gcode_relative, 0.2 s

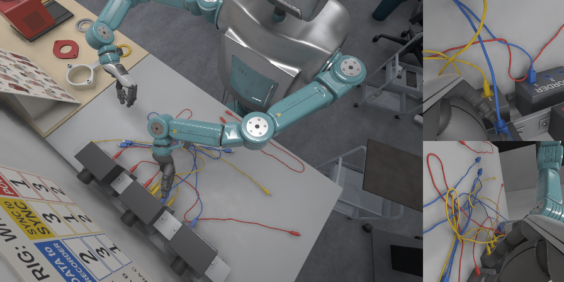R 526 -311 155, 58 15 -80, -14 99 8, 3, tips 16 34 123, 16 62 124, 6 43 73. L 676 29 137, 82 57 -6, 6 1 100, 6, tips 16 -32 124, 16 -62 125, 6 -43 68. Base. Camera 659 174 809, -31 -20 -93, -62 78 4

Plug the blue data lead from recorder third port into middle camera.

T1 G91 G1 X25.9 Y4.1 Z-12.8 A1.2 B7.2 C-10.1 S2.4
T1 M100 (thumb) -1.7 -11.2 2.8
T1 M100 (index) -1.7 9.2 2.2
T1 M100 (middle) 0.0 0.6 1.7
T2 G91 G1 X-8.0 Y-3.7 Z8.3 A-0.5 B0.2 C-0.2 S15.7
T2 M100 (thumb) -0.2 1.2 0.5
T2 M100 (index) 0.1 -1.0 0.2
T2 M100 (middle) -0.2 0.1 1.1
